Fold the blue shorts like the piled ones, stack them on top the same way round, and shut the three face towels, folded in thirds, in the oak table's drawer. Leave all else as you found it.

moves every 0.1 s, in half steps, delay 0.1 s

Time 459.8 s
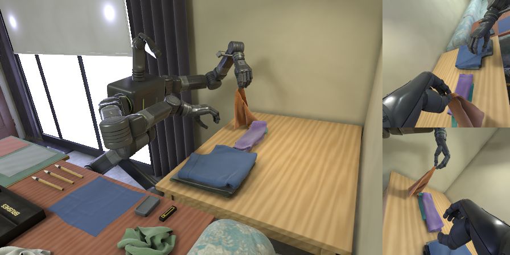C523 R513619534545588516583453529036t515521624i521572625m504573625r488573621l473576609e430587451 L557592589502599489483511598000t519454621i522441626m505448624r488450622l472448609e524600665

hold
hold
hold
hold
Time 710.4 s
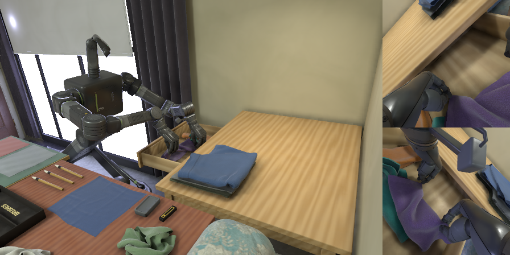C523 R460666560484599505595517472001t519537624i522554627m509552626r487547622l472549609e386605511 L492675587480597514420476555000t514445618i522450623m505458617r487442621l472440609e449642663

L494488500499502496500t499522505i502490504m497483509r500499500l500500499
L494488500t499528505i501484504m497477509r500495500l500495500
L494488500499502498500t498522505i502489504m497483509r500501500l500501500
L494488500499502498500t496519503i500492501m498487505r500496500l500496500
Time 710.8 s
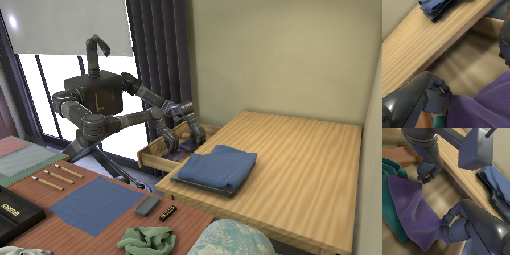C523 R460666560484599505595517472001t519537624i522554627m509552626r487547622l472549609e386605511 L491673587482598513421478557000t516455619i524441626m504451621r487438622l472436609e449642664

L494488500499504498500t499505501i499498499m499495501r500499500l500498500
L492490501499504498500t501508501i498493499m499490501r500494500l500492500
L493490503499504498500t501502501i499498499m500496500r500498500l500498500
L490492502497502497500t501506501i499494500m500493500r500494500l500494500
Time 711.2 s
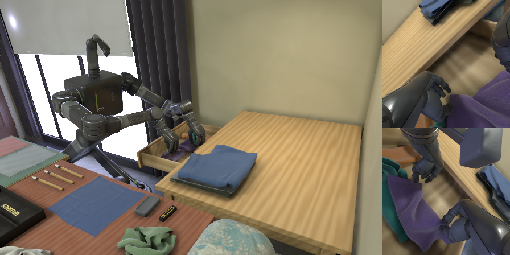C523 R460666560484599505595517472001t519537624i522554627m509552626r487547622l472549609e386605511 L490671587483598513422479559027t513474622i522432626m501433626r487433622l472430609e449642665

L490492502497502497500t501502501i499498500m500497500r500497500l500497500
L490492502t501507501i499493500m500492500r501494500l500492500
L490490502499504498500t501502501i500498500m501498500r500497500l500498500
L490492502t501506500i500494499m501494499r500493500l500494500
